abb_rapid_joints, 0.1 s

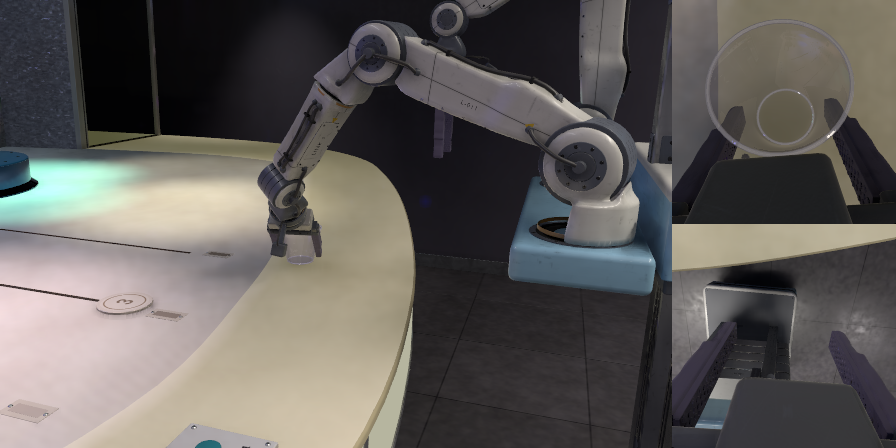R joints -2 -8 131 0 57 2, 535 -177 1193, 0 0 -100, 0 -100 0, 80. L joints -11 60 86 76 42 -130, 804 -80 979, 16 -69 -70, -98 -22 0, 68. Torso joints 835. Camera 319 1063 1359, 32 -91 -25, -94 -34 1
T_ROB_R: MoveAbsJ [-1.9,-7.6,130.9,0.0,56.8,1.9], vmax, fine, tool0;
T_ROB_R: g_MoveTo 80.0;
T_ROB_L: MoveAbsJ [-11.3,59.7,85.8,76.1,42.0,-129.6], vmax, fine, tool0;
T_ROB_L: g_MoveTo 68.4;
Set_torso [835.4];

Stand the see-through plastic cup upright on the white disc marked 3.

T_ROB_L: MoveAbsJ [-11.1,54.7,90.9,80.5,38.4,-128.5], vmax, fine, tool0;
T_ROB_L: g_MoveTo 66.3;
